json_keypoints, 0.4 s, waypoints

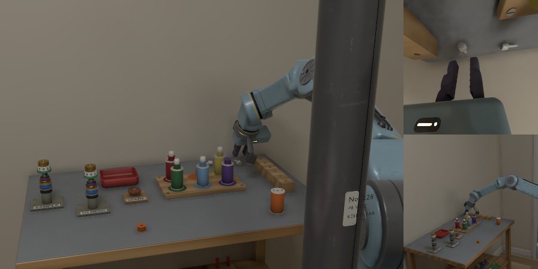R 848 -60 849, 54 6 -84, -11 99 0, 21. Base. Camera -416 413 1297, 92 -27 -28, -28 -96 0
{"arm": {"points": [782.4, -66.5, 949.0, 850.0, -80.4, 848.7, 845.4, -39.2, 848.5]}, "base": [0.0, 0.0, 0.000]}

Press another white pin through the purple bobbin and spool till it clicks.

{"arm": {"points": [786.5, -70.1, 943.8, 854.7, -84.1, 843.9, 850.2, -42.9, 843.6]}}
